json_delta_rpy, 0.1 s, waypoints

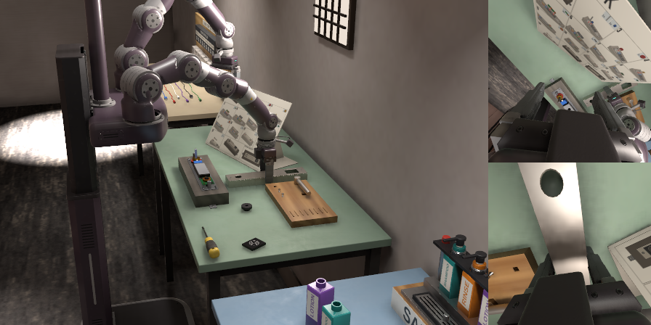R 529 15 24, 0 0 -100, 0 100 0, 60. L 434 289 314, -1 -1 -100, 73 -68 0, 94. Base. Camera -86 -2019 938, 23 90 -38, 97 -25 0

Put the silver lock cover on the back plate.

{"right": {"position": {"x": -10.6, "y": 2.4, "z": 56.8}, "rotation": {"roll": 0.0, "pitch": -0.1, "yaw": -10.1}, "grip": 0.53}, "left": {"position": {"x": -0.3, "y": -0.7, "z": 0.4}, "rotation": {"roll": 0.0, "pitch": -0.1, "yaw": -0.3}}, "base": {"forward": 0.5, "left": -0.6, "turn_left": 0.0}}
